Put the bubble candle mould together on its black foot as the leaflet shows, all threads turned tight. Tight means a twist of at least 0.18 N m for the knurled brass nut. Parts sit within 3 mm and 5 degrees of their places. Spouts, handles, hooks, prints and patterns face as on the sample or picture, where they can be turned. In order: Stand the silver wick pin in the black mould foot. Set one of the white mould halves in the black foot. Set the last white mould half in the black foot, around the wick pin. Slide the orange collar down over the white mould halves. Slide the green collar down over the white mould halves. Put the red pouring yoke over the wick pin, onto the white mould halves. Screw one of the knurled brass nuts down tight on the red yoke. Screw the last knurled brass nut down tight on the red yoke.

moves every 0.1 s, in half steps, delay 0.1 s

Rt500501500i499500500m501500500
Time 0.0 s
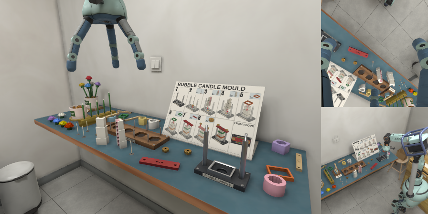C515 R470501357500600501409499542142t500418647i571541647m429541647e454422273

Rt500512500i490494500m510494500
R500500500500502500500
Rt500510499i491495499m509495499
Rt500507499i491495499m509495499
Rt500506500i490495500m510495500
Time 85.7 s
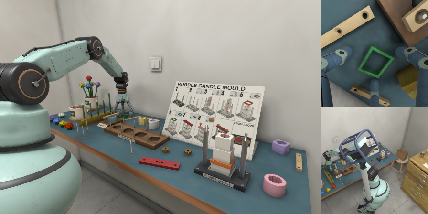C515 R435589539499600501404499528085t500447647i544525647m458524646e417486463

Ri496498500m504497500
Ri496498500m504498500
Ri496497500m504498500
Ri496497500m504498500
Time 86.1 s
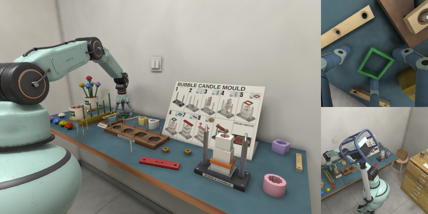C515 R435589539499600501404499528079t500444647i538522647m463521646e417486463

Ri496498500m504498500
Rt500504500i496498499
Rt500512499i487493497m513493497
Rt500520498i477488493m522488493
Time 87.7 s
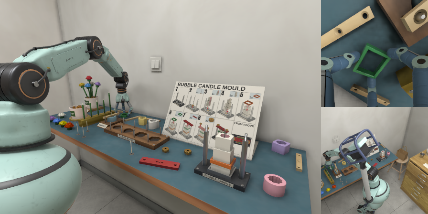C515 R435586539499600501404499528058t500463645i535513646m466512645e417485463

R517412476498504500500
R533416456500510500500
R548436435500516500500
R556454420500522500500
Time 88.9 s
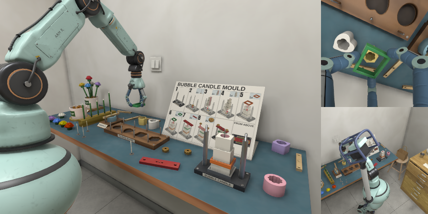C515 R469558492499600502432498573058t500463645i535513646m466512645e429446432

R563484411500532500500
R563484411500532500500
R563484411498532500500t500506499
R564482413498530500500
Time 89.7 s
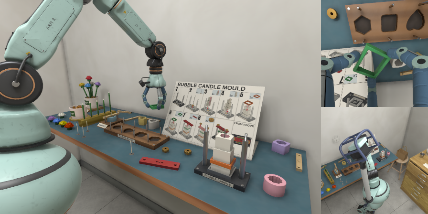C515 R497551453499600503473497596058t500463645i535513646m466513645e437438414

R563482411498532500500
R564482413500532500500
R565482411500532500500
R563482411498532500500
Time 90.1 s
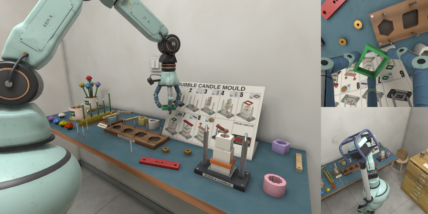C515 R509547436499600503494497600058t500463645i535514646m466513645e441437408

R564482413498532500500
R564482413498530500500
R563484411500532500500
R563486411500532500500
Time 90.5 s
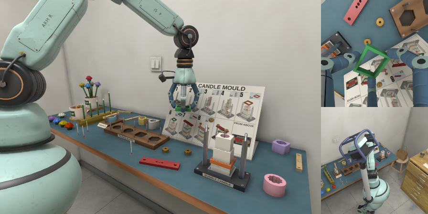C515 R525543414499600503521497598058t500463645i535514646m466513645e450439399

R564486413498532500500
R565488411498532500500
R565492411500532500500
R563500411500532500500m529495490
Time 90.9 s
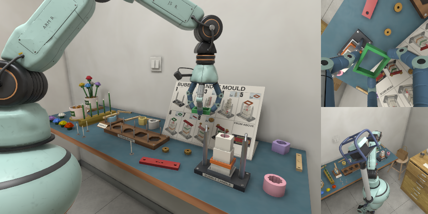C515 R539540395499600504544497590058t500463645i535514646m466513645e459445390

R560508418500530500500
R547528438500524500500
R527544460498518500500
R512548482498510498500
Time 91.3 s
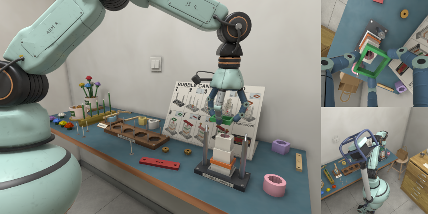C515 R549546381499600504560498580058t500463645i535514646m466513645e468453384

R503544496
R500528500
hold
Ri471494490
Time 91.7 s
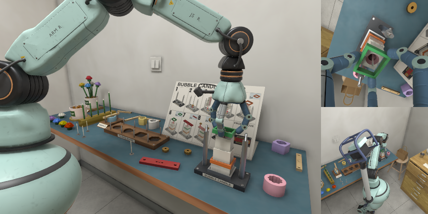C515 R550552380500600503561497579058t500463645i535514646m466513645e470455383

hold
R500500502
R502508502502500498500
R504518503
R502528502500500498500
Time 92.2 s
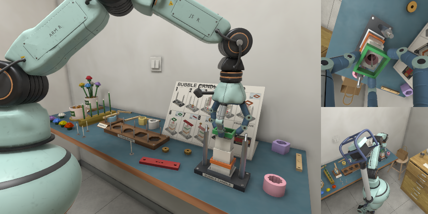C515 R550554381501600504561496579058t500463645i535514646m466513645e470455383

R500534502
R498538500
R500550500
R500552500t500506499i473491491m526491491
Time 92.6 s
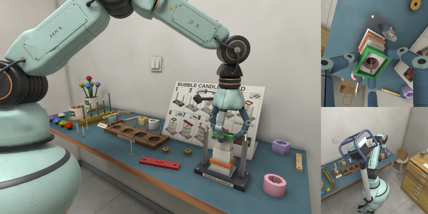C515 R550559381503600504561495579056t500464645i535513644m467512644e472457384

R498548498i474492493
R498552498m525494493
R498546498
R496524501t500513496i471492491m527492492
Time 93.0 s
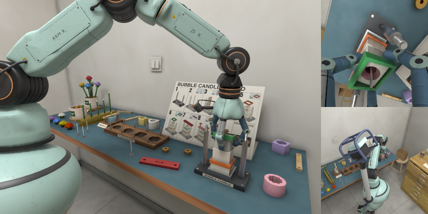C515 R551564381502600504561495579044t500467644i530508642m473507641e473459384

R498524500
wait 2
R498520500t500509497i478494494m520493494
R498514500t500503499i492498499m508498499
R498508500t500499500i501500500m500501500
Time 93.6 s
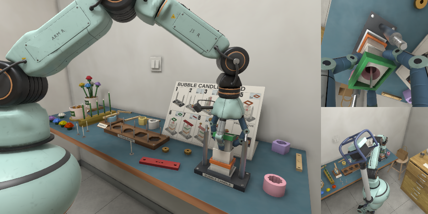C515 R550564381503600504561495579043t500468644i529508643m473507642e473459384

R498504500t500497500i502502500m498502500
Rt500495500i503503500m497502500
Rt500483502i514512502m485513503
Rt500486502i514515503m481516503
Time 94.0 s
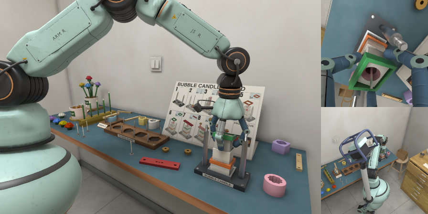C515 R550564381501600504561496579052t500464644i533510644m469509643e473459384

R500498500t500490501i509512502m488514502
Ri503507501m497507501
Rt500498500
hold
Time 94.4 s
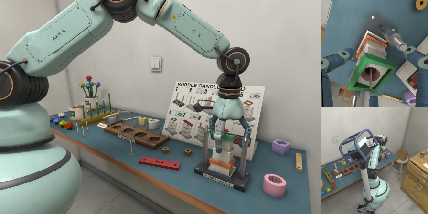C515 R550564381501600504561496579084t500451646i544524646m456525646e473459384

Ri500501500
R500498500
R500484500m500501500
R500468498498498500500
R498454498496498501500
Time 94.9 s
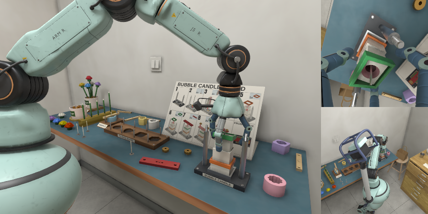C515 R550560381501600503561497579084t500450646i544525647m457525647e472457384

R498450498
R498454500496500501500
R500464500
R500480500
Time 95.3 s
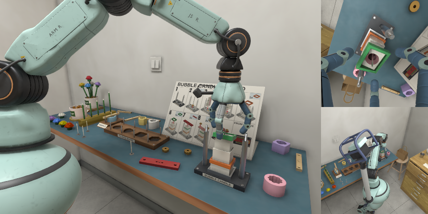C515 R550551380501600501561499580084t500450646i544525647m457525647e469454384

hold
hold
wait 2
Rt500511500i491495500m509494500
Rt500514501i489494500m510494500
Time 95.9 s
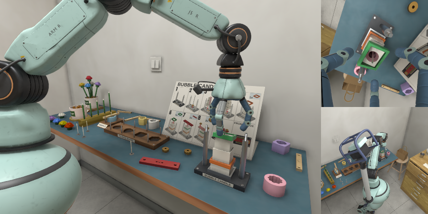C515 R550550380501600501560499580084t500450646i544525647m457525647e469453384

Rt500513501i490494500m510494500
Rt500513500i494496500m506496500
Rt500511500m504498500
Ri498499500
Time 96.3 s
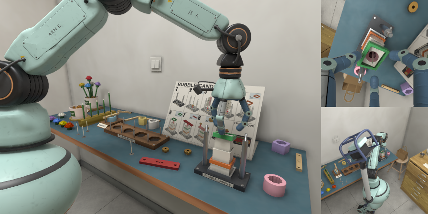C515 R550550380501600501560499580057t500466647i533519647m467519647e469454384

hold
hold
hold
R500508500500498502500
R500518498
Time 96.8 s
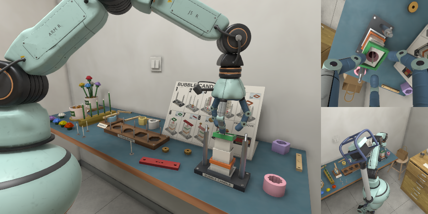C515 R550550380501600501560499580049t500474647i531518647m469518647e469454384

R498520496
R498520496t500499500
R498526498t500497501
R500530498t500493502
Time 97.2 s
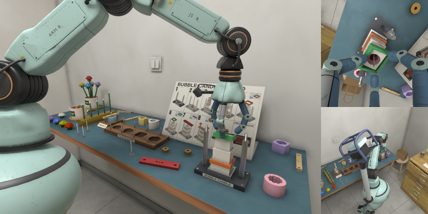C515 R549553379500600500560500580047t500476645i531518647m469518647e470455384

Rt500491503
Rt500490504
R500524500t500491505i499500501m500500501
Rt500496503i498501501
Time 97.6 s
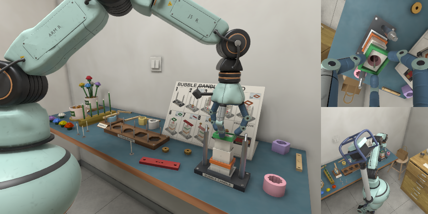C515 R549554379501600501560499580052t500470647i531518646m469518646e470455384

R498518498498500502500t500504499m500501502
R498508498t500507497m501501502
R497500494
R490492487t500503498
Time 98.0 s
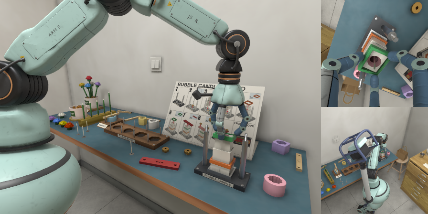C515 R549554379501600501560498580052t500470648i531518647m469518647e470454384

R483488480t500502499
R481490474
R480498472
R488508481
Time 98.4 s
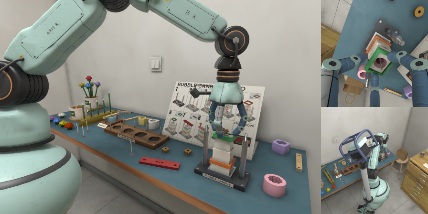C515 R546552375500600501560499580049t500473646i530519647m470519648e468452383

R495514493
R498520498
R498526498
hold
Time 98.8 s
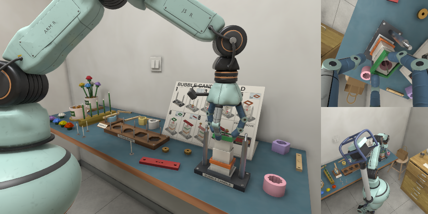C515 R544553373501600501560498580049t500473646i530519646m470519647e467451382

R500522498m500500501
hold
hold
R500504500
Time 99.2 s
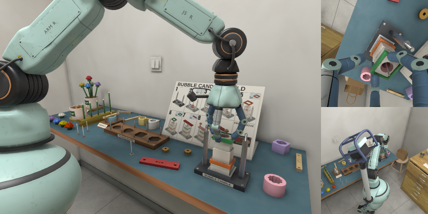C515 R544554373501600501560498580049t500473646i530519646m470519647e467451381

R502494502
R509492511
R514496518
R510506517
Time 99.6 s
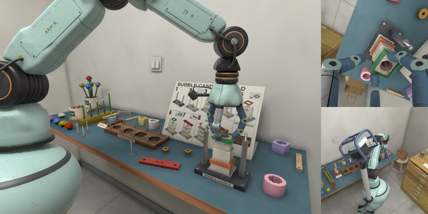C515 R545553374500600501560499580049t500473646i530519647m470519648e467451382

R505514509
R502520502
R500530500
R500538498
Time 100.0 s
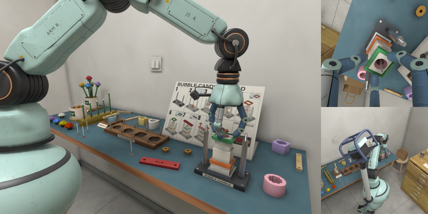C515 R547554376501600501560499580048t500473646i530518646m470518647e469453383

R498542498
R498540498
hold
hold
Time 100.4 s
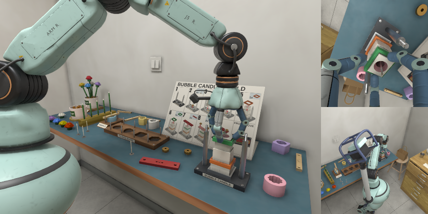C515 R547556376502600501560498580048t500473646i530518646m470518646e469454383

hold
R498534498
R498538498
R498542496
R498540496
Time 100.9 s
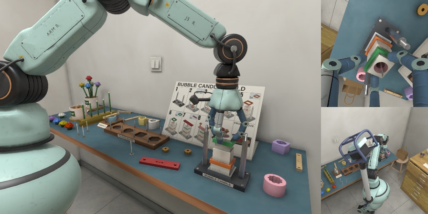C515 R547557376502600502560497580048t500473646i530518645m470518646e469454383

R498536498
hold
hold
R498536498
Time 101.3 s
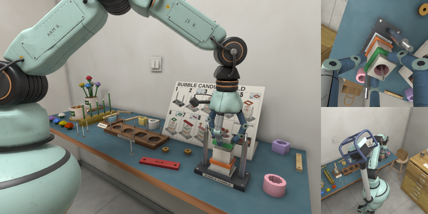C515 R547558376502600502560497580049t500473646i530518645m470518646e470454382

R498544498
R498546498
R496544499
R496540499
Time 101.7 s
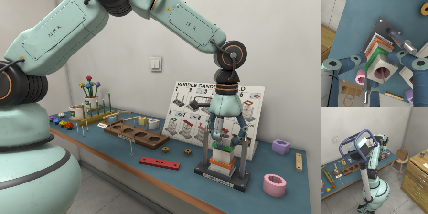C515 R547561376502600502560497580048t500473646i530518645m470518646e471455382

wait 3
R498536498
hold
R496538499
R496536499
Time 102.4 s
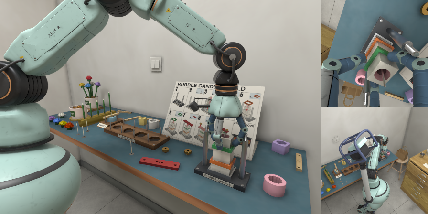C515 R547561376503600502560497580048t500473646i530518645m470518646e471455382

R496526499
R498516498
R498508498m500501501
R498504498
R498504500m500500501
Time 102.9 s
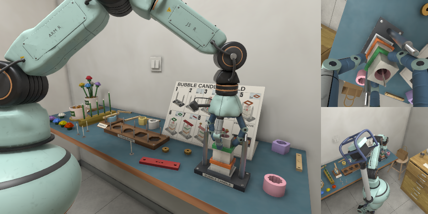C515 R547561376502600501560498580049t500473646i530519646m470519647e470455383

R498504500
hold
hold
R500502498
hold
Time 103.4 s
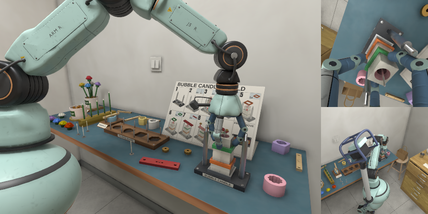C515 R546561376501600500560499580049t500473646i530519647m469519647e471455383

R500498500t500498500i502501500m498501500
R501496504t500495500i504502500m496502500
R505488505t500486500i509505499m491505499
R507480507i505502499m493504499
